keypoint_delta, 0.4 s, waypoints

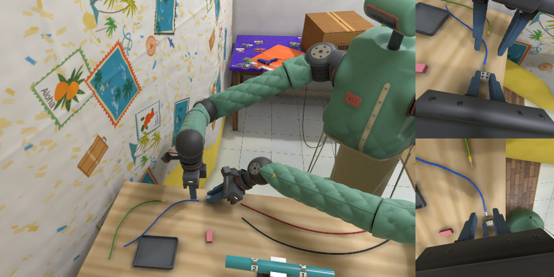R -77 781 669, 0 100 0, 6 0 100, 36. L -22 817 669, -78 63 4, 6 0 100, 19. Camera 1636, -3 64 77, 100 4 0

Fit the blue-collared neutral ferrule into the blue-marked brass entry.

R499543499503500514501500486 L500501500498501481501501520
